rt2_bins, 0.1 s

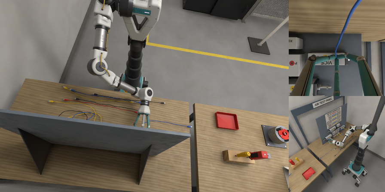R 677 117 918, 97 1 -25, 12 87 48, 1, tips 0 -10 200, 8 1 196, -3 1 194. Base. Camera 911 23 1964, -45 7 -89, -10 99 13

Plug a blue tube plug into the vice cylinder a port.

0 128 128 128 128 128 128 246 128 128 128 126 129 127 129 128 128 128 128 128
